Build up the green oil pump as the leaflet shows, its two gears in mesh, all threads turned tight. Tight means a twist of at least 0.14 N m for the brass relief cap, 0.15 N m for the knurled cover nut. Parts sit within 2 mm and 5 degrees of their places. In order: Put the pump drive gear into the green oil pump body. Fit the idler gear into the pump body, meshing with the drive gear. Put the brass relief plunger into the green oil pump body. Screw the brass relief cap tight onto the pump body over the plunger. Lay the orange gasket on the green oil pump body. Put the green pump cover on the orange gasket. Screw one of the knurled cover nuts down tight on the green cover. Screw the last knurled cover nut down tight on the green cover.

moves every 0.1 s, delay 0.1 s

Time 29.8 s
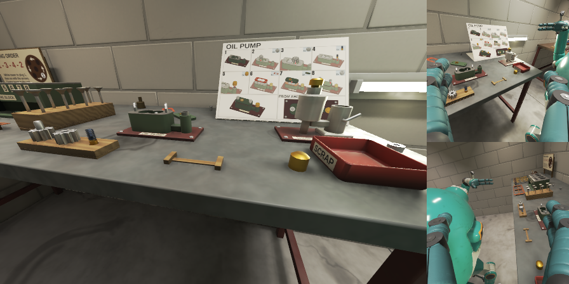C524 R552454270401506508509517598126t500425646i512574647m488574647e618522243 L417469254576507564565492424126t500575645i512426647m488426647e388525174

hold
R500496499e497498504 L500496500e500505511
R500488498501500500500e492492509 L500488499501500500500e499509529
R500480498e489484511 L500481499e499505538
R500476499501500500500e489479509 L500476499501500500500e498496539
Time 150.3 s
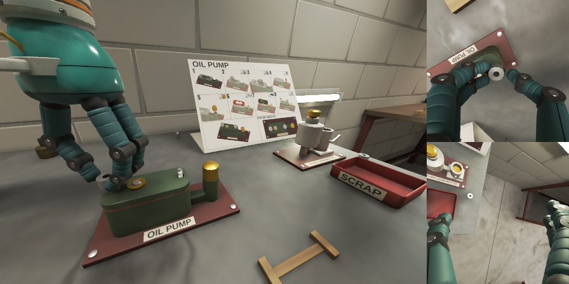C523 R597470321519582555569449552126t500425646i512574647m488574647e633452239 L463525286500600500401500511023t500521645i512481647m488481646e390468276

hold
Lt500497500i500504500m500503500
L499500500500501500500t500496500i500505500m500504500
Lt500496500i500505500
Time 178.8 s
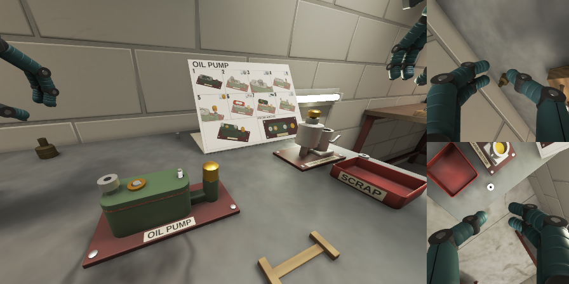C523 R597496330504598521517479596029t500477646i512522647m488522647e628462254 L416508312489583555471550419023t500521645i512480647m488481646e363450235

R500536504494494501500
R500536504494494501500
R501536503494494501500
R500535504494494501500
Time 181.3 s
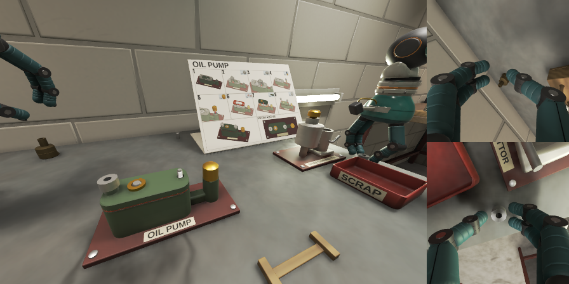C523 R597542334500600500496500600029t500477646i512522647m488522647e621482263 L416508312489583555471550419023t500521645i512480647m488481646e363450235

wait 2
Rt500505500i500495500m500495500
hold
Rt500506500i500495500m500495500
Rt500505500i500495500m500495500
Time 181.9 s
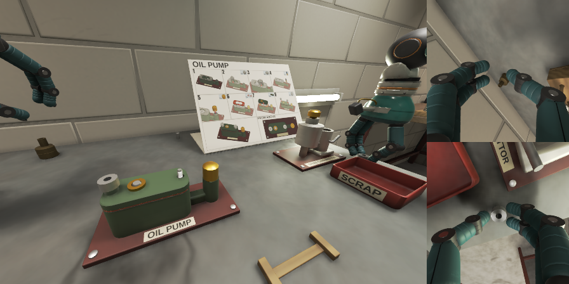C523 R597542334500600500496500600021t500481646i512519647m488519647e621482263 L416508312489583555471550419023t500521645i512480647m488481646e363450235

Rt500505500i500495500m500495500
Rt500506500i500495500m500495500
Rt500501500i500499500m500495500
Rt500505498i500496499m500497499
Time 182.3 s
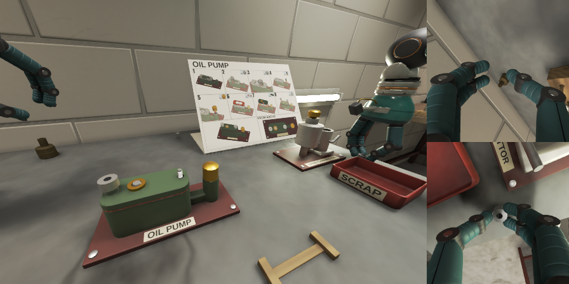C523 R597542334500600500496500600013t500485646i512515647m488515647e621482263 L416508312489583555471550419023t500521645i512480647m488481646e363450235

Rt500513494i500490496m500491496
Rt500520490i500485493m500487493
Rt500515493i500488495m500489495
Rt500515494m500489496
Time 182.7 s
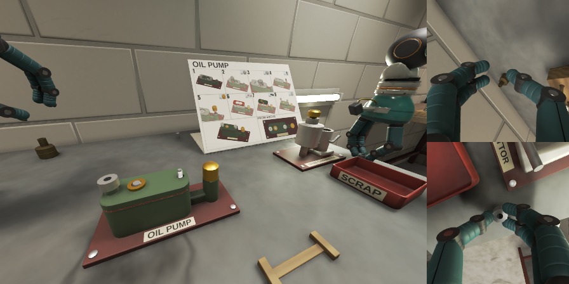C523 R597542334500600500496500600010t500487645i512514646m488513646e621482263 L416508312489583555471550419023t500521645i512480647m488481646e363450235

Ri500488496
hold
hold
Rt500515493i500487495m500488495
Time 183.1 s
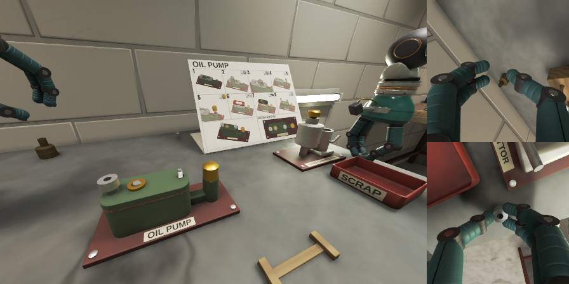C523 R597542334500600500496500600010t500487645i512514647m488514646e621482263 L416508312489583555471550419023t500521645i512480647m488481646e363450235

hold
R500498500
R500491500
R500481500
R499472500
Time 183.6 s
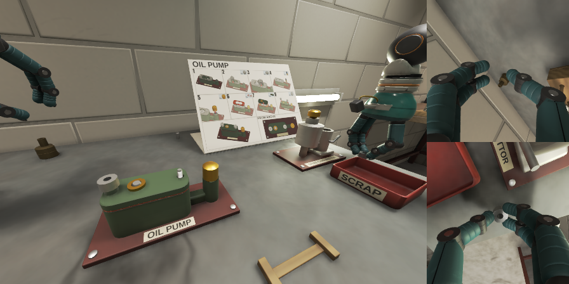C523 R597539334500600500496500600010t500487645i512514647m488514646e621481263 L416508312489583555471550419023t500521645i512480647m488481646e363450235

R497465500500499500500
R489462497500496500500
R477461493500492500500
R466460489500489500500
